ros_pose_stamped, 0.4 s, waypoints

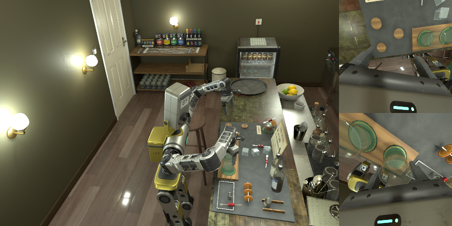R 375 -58 116, 0 0 -100, 70 -72 0, 73. L 366 367 206, 19 -7 -98, -35 -94 0, 110. Base. Camera 361 -1300 1249, -22 82 -54, 98 20 -8
right_pose: {position: {x: 0.3748, y: -0.0585, z: 0.1163}, orientation: {x: 0.927, y: 0.376, z: 0.002, w: 0.000}}
right_gripper: {position: 0.0734}
left_pose: {position: {x: 0.3662, y: 0.3669, z: 0.2058}, orientation: {x: 0.978, y: -0.179, z: 0.102, w: 0.018}}
left_gripper: {position: 0.1099}
base: {forward: 0.0000, left: 0.0000, turn_left: 0.000}

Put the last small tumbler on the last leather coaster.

right_pose: {position: {x: 0.3730, y: -0.0573, z: 0.1122}, orientation: {x: 0.927, y: 0.376, z: 0.001, w: 0.000}}
right_gripper: {position: 0.0675}
left_pose: {position: {x: 0.3661, y: 0.3670, z: 0.2059}, orientation: {x: 0.978, y: -0.179, z: 0.102, w: 0.018}}
